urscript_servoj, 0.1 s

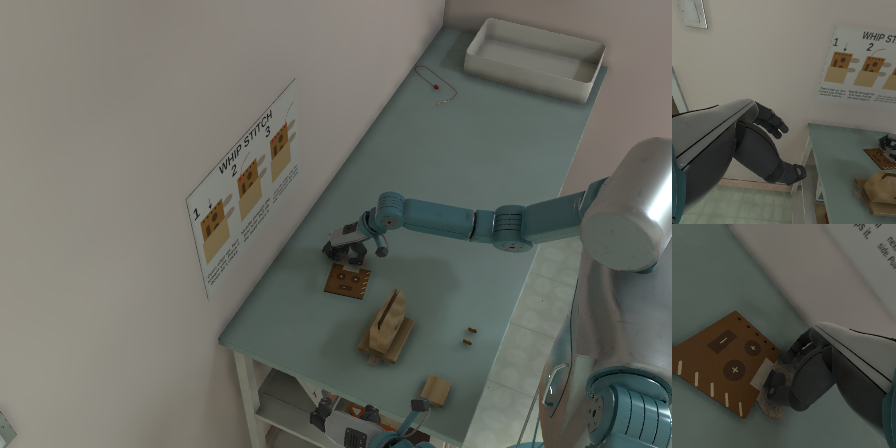R joints 43 18 -18 68 19 -61 9, 642 -276 -4, 0 -1 -100, 100 2 0, 10, tips 18 29 107, 18 63 108, 7 44 66. L joints 19 68 -12 127 61 -42 72, 491 234 228, 20 -73 -66, -98 -21 -6, 58, tips 15 -10 124, 21 -83 125, 4 -83 125. Torso joints 283. Base. Camera 333 828 1339, 20 -66 -72, -96 -28 0
servoj([0.7557, 0.3135, -0.3170, 1.1831, 0.3384, -1.0687, 0.1524]) # right
rq_move(230) # right
set_thumb([0.018, 0.029, 0.107]) # right
set_index([0.018, 0.063, 0.108]) # right
set_middle([0.007, 0.044, 0.066]) # right
servoj([0.3244, 1.1840, -0.2138, 2.2216, 1.0628, -0.7331, 1.2492]) # left
rq_move(101) # left
set_thumb([0.015, -0.010, 0.124]) # left
set_index([0.021, -0.083, 0.125]) # left
set_middle([0.004, -0.083, 0.125]) # left
set_torso([0.283])
set_base([0.000, 0.000, 0.0000])

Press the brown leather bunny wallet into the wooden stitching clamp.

servoj([0.7728, 0.3165, -0.3474, 1.1908, 0.3279, -1.0786, 0.1150]) # right
rq_move(255) # right
set_thumb([0.018, 0.036, 0.104]) # right
set_index([0.019, 0.055, 0.105]) # right
set_middle([0.007, 0.045, 0.064]) # right
servoj([0.3724, 1.1611, -0.2487, 2.1930, 1.1126, -0.7335, 1.1998]) # left
set_index([0.021, -0.084, 0.125]) # left
set_base([0.000, 0.000, 0.0001])
